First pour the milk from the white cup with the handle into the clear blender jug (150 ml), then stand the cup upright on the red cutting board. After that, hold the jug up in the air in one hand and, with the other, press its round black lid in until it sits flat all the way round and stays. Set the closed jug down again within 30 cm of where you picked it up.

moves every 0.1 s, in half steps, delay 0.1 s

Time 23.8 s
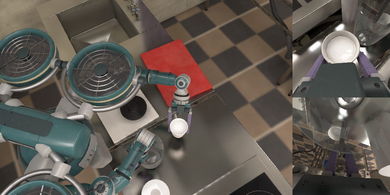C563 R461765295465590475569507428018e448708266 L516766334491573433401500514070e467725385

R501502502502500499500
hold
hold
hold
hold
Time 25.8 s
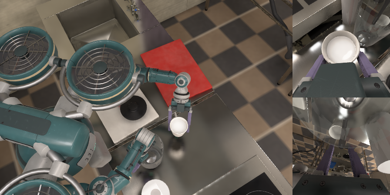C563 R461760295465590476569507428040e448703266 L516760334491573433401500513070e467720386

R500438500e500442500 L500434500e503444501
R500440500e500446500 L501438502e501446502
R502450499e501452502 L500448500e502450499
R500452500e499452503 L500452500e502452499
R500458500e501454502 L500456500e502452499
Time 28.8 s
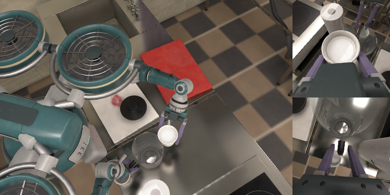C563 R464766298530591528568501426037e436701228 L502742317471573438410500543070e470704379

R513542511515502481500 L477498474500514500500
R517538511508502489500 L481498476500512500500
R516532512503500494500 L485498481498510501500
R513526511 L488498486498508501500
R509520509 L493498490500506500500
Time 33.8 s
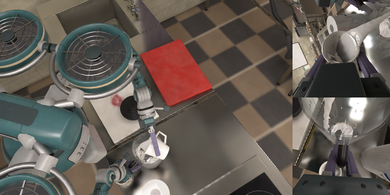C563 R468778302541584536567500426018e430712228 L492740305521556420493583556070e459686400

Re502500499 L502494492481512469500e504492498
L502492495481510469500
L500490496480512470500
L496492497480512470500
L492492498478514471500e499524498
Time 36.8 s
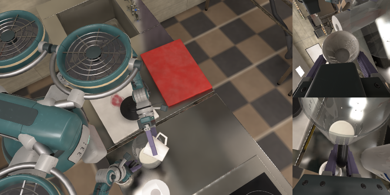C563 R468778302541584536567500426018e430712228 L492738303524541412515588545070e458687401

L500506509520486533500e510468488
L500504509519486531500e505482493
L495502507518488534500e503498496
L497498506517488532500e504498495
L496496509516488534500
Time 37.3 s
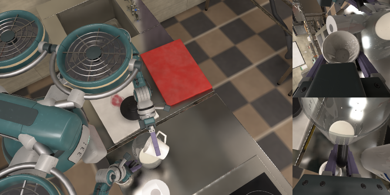C563 R468778302541584536567500426018e430712228 L492739306519561423484579559070e460680398

L497492511514486535500e507496492
L506492520509482534500
L513498529504478529500
L526500540499472523500
L535502549494466519500
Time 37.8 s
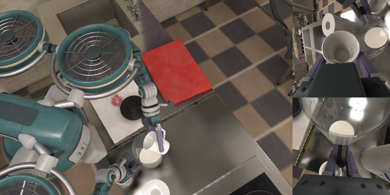C563 R468778302541584536567500426018e430712228 L493739311511572431454565561070e461680398

L541504555491464516500
L543508559490464515500
L544508561489464513500
L543510559488462511500
L541512560488462511500
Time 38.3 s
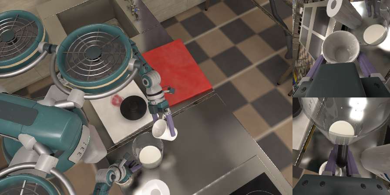C563 R468778302541584536567500426018e430712228 L504740326524567430428561534070e452684406

L538514559489464513500
L535516561489464513500
L532516560490464512500
L530518561490462512500
L530522561489462513500
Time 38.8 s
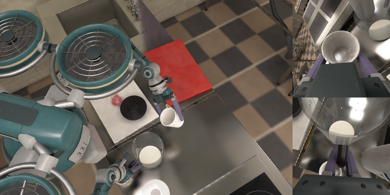C563 R468778302541584536567500426018e430712228 L512744340538564433417555506070e447686409

L528524562489462513500
L527526563489464513500
L524528562489464513500
L522530563489464513500
L519530562490464512500
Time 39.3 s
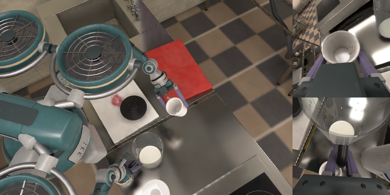C563 R468778302541584536567500426018e430712228 L518751355551563441415544473070e443688411

L518532563490462512500
L513536563489462513500
L511538564489464513500
L511540562489464513500
L509540559490464512500
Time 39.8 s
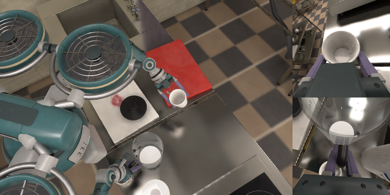C563 R468778302541584536567500426018e430712228 L522760372562564454425530441070e442689412

L506534549491472509500
L503524535494480506500
L500522530494484506500
L501520527494484506500
L501522531494482506500
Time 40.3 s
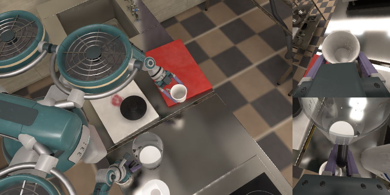C563 R468778302541584536567500426018e430712228 L523767382565566463437521425070e442692411

L499530541492476506500
L498540551490470507500
L495550559490466510500
L494550562488464511500
L495550564489462513500
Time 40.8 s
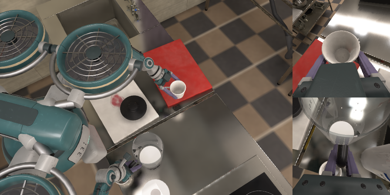C563 R468778302541584536567500426018e430712228 L522778394568569474456509411070e440699411

L493552563489464513500
L494546553492468511500
L493536542493474508500
L497518524
hold
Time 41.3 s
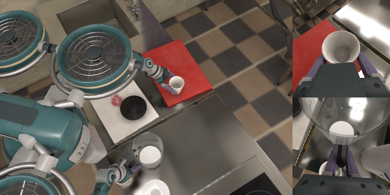C563 R468778302541584536567500426018e430712228 L521788406567573485479500402070e441705408

hold
L500498500500500500500
hold
L500504500
L501510502
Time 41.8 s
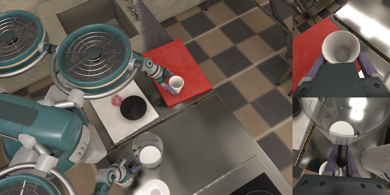C563 R468778302541584536567500426018e430712228 L521788406567573486479500402070e441706408

L501516502
L502520499
L500520500
L500518500
L498512501
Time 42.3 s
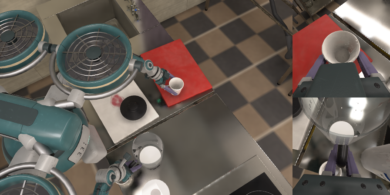C563 R468778302541584536567500426018e430712228 L521793406567573485479500402070e442710406

L500506500
hold
hold
hold
hold
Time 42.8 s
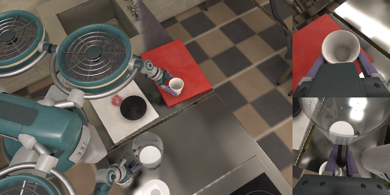C563 R468778302541584536567500426018e430712228 L521793406567573486479500402070e442711405

hold
hold
L500506500499500503510
hold
hold
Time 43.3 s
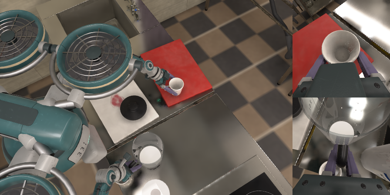C563 R468778302541584536567500426018e430712228 L521794407566573486479500402074e442711405

hold
hold
hold
L488488502
L476474506
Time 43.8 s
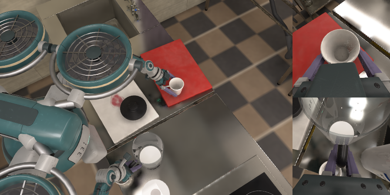C563 R468778302541584536567500426018e430712228 L520793406566574485479499402080e442711405

L469464510
L468462508
L465460507500500500500
L466466504
L470472503500502500500
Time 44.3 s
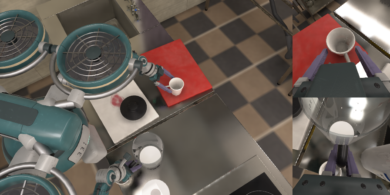C563 R468778302541584536567500426018e430712228 L512784408566574486479500402080e434700413

L472478499
L470478500500504500500
L470480500
L473484496500506500500e468488508
L478492493501506502500e466502504
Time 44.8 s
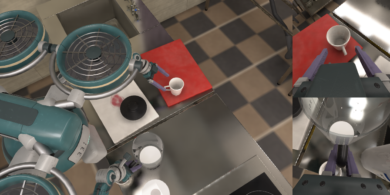C563 R468778302541584536567500426018e430712228 L505779408566574484477500403080e428695415

L480496492501506502500e465512503
L478498493501506502500e464518501
L477500494501506502500e466516500
L476498493501506502500e468512499
L477498492501506502500e472510499
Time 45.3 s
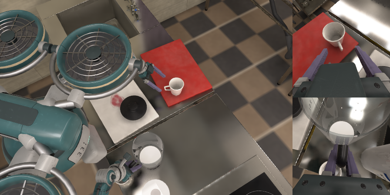C563 R468778302541584536567500426018e430712228 L500779406564575481472500404080e420697416

L477498492501506502500e470510498
L468500487501510502500e459516495
L439500476502518504500e430522487
L415500464503526505500e411530477
L401500460504528507500e403532468
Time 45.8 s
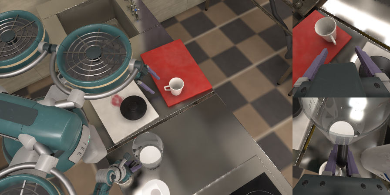C563 R468778302541584536567500426018e430712228 L489778402560577476462501407080e410701415

L403498459504530507500e410532459
L403498459504530507500e419528455
L406498459502530508500e426524451
L406500459502528508500e433522447
L415500464501526506500e443518449
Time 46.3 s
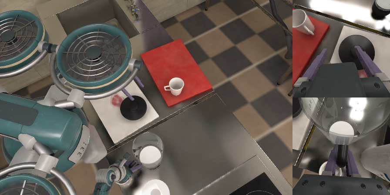C563 R468778302541584536567500426018e430712228 L463778391546582465439501421080e384708402

L435500471500522504500e458512459
L458500481502514504500e477508474
L481500490501508502500
hold
hold
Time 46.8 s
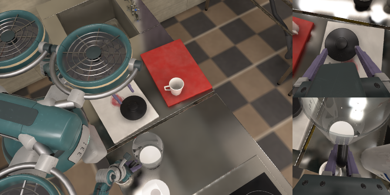C563 R468778302541584536567500426018e430712228 L453778387540583461431500428080e378710396

hold
L507514492498500501486e507520492
L513530486e512542480
L521544480500500500500e518560470
L524548478e521556471
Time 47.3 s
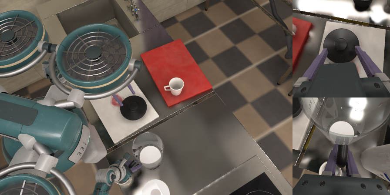C563 R468778302541584536567500426018e430712228 L455782385540583460431499428076e380714394

L523546479
L517538482
L513528486
L510520490
L506512494
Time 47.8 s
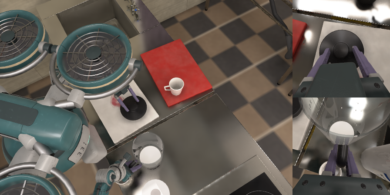C563 R468778302541584536567500426018e430712228 L459791381540583461431500428066e385724390

hold
hold
hold
L500500500500500500460
L500500500500500500460
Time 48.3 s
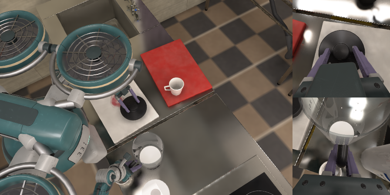C563 R468778302541584536567500426018e430712228 L460792380540583461431500428066e385725389

L500500500500500500460
hold
L500500500500500500460
L500500500500500500460
L500500500500500500490
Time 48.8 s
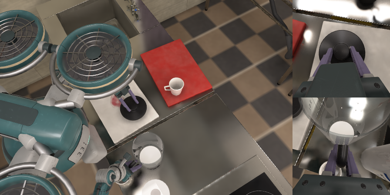C563 R468778302541584536567500426018e430712228 L460792380540583461431500428050e385725389

L500500500500500500490
L500500500500500500490
hold
hold
hold
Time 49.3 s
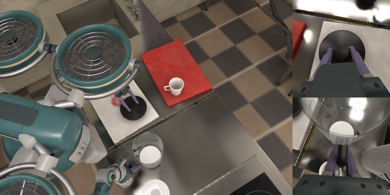C563 R468778302541584536567500426018e430712228 L460792380540583461431500428050e385725389

hold
R500492500 L500484500
R501482502 L504464500
R506468503 L522442495500506500500
R515458508 L542428489500510500500
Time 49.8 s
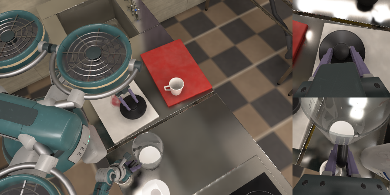C563 R468777301539585534567500426018e431712229 L460788380540583461431500428050e385723390

R530458514 L560420486500514500500
R537462519 L568420484498516501500
R546470523 L575418483497518499500
R551476523505500493500 L572420482499518498500
R551482523 L568418479499520498500
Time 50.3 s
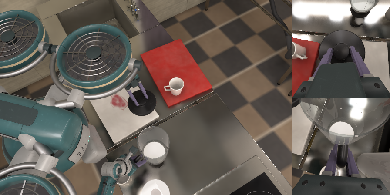C563 R476769305539585535567500426018e436706232 L476768377534583456422499438050e398721401

R552480525 L567416478499520498500
R551482523 L565414477499520498500
R549482524 L559414475500518500500
R545482521 L558412473500518500500
R540484520 L556412473499520498500
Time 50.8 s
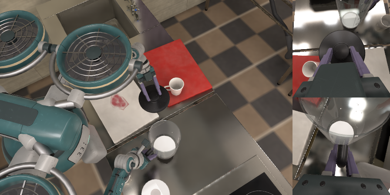C563 R489766312539585535567500426018e442703242 L493745370525583451411499454050e426709412

R532488513 L550416471497520499500
R524488510 L547420473499518498500
R514490504 L537438480499512498500
L526458486499508498500
L514478492
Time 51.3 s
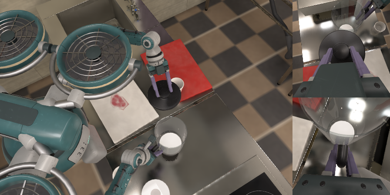C563 R493765314540585535567499426018e444702245 L502728364518583447406499465050e439689413

hold
hold
R503496501504500495500
hold
hold
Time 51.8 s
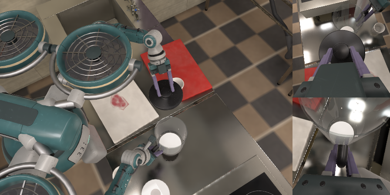C563 R493765314540584536567499426018e443702245 L503727364518583447406499466050e440683413

hold
hold
hold
R505492502
hold
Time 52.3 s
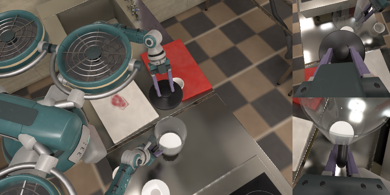C563 R493765314540584536567500426018e443702245 L503727364518583447406499466050e440683413

R505492502
hold
hold
hold
hold
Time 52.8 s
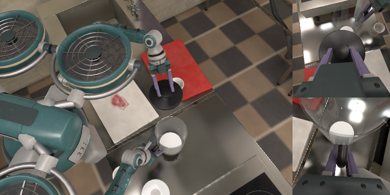C563 R494765314540584536567500426018e444702245 L503727364518583447406499466050e440684413

hold
hold
hold
hold
hold
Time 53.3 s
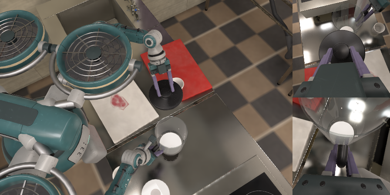C563 R494765314540584536567500426018e444702245 L503727364518583447406499466050e440684413

L503498501
hold
hold
R503494510 L502500487e504492500
R504496520 L506500469500498500500e512484496
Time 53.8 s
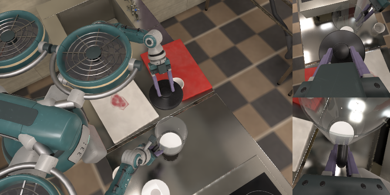C563 R494765314540584536567500426018e444702245 L504727364518583447406499466050e440683413

R505496538 L510502447500496500500e520478491
R505496547 L515502431500494500500e531482486
R506496554 L516502424499494498500e535488481
R507496551504500495500 L516502424499492498500e536488479
R505496543 L515504438
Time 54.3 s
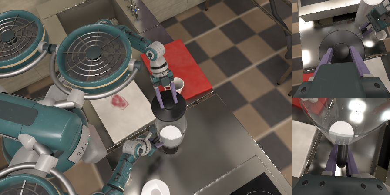C563 R494766326540584535567499426018e445703256 L507728347521583448407499462050e448678408

R504494534 L511508456497496499500
R503494519 L507512478
L504516491500498500500
R503494501 L502516499
L503516501
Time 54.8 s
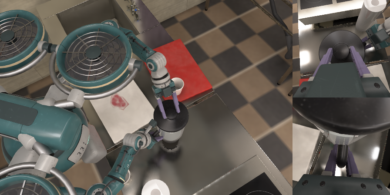C563 R495766330541584536567500426018e445704260 L508731341522583448408499460050e452677406

L501518502
L501518502
L500518500
L500516500e504496495
L502516499
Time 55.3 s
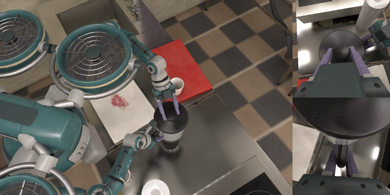C563 R494766330541584536567500426018e445704260 L508736341522583448408499460050e452677406

L503514501
L501512502
hold
hold
L501502502502500499518
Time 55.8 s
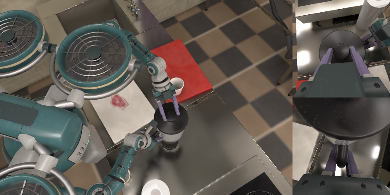C563 R494767330539585535567500426018e445704261 L508737341522582448408499460050e452677405

L500496500
L500494500
L502492499
hold
hold
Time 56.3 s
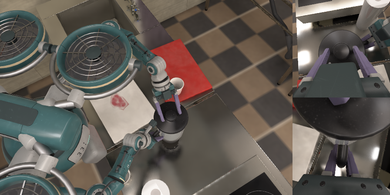C563 R495766330540584536567500426018e445704260 L508736341522583448408499460068e452677405

hold
L501496502
L499484507
R502494499 L499472514
R498496492 L501470536
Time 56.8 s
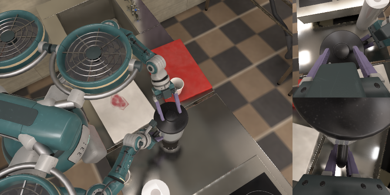C563 R494766330540584536567500426018e445704260 L508733342522583448408500460068e451677406

R493500479 L504476559
R484504466 L508486575
R478506455 L509494577
R474510446 L509498563501500502500
R472512443502500499500 L507498546
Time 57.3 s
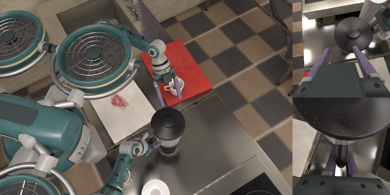C563 R490767322541584536567500426018e444705253 L509729357522582448408499460068e445680410

R474516446 L505498522
R477518453
R484524466 L501500502
R492526481
R499524494
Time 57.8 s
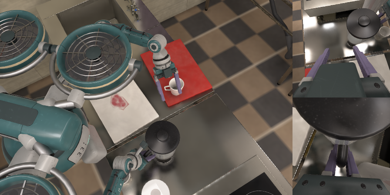C563 R484774311540584536567500426018e440707241 L509729361521583448408499460068e444680411

R501520497
L502500499
R503498501
hold
R502496499501500497500
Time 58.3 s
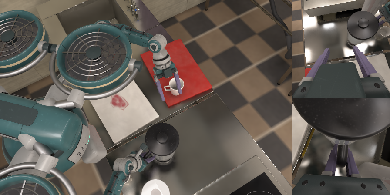C563 R484778310540584536567500426018e439710241 L510729361521583448408499460068e444680411

hold
hold
R502500499498500501520
hold
hold
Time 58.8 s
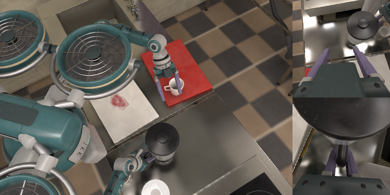C563 R484778311540585536567500426018e439709241 L510729361522583448408499460068e444680411

hold
hold
R500502500
hold
hold
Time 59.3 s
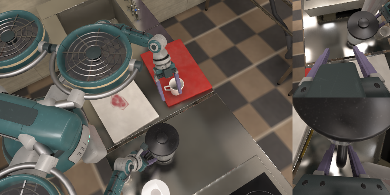C563 R485778310540585535567499426038e439709241 L510729361522583448408499460068e444680411

hold
hold
hold
hold
R495490496
